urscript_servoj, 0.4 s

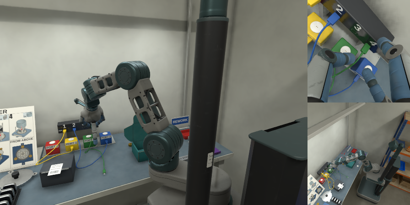R joints -41 8 21 98 23 28 109, 685 282 147, 59 -4 -81, -7 -100 0, 26, tips 0 -22 158, 61 0 167, 0 22 158, -126 0 136. Torso joints 570. Base. Camera -309 400 543, 86 -44 -27, -45 -89 0
servoj([-0.7105, 0.1473, 0.3698, 1.7080, 0.4051, 0.4962, 1.9016])
rq_move(214)
set_thumb([0.000, -0.022, 0.158])
set_index([0.061, 0.000, 0.167])
set_middle([0.000, 0.022, 0.158])
set_ring([-0.126, 0.000, 0.136])
set_torso([0.570])
set_base([0.000, 0.000, 0.0000])

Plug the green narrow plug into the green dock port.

servoj([-0.6987, 0.1358, 0.3303, 1.7189, 0.3839, 0.5353, 1.8019])
set_index([0.039, 0.000, 0.165])
set_middle([0.000, 0.023, 0.158])
set_base([0.000, 0.000, -0.0001])
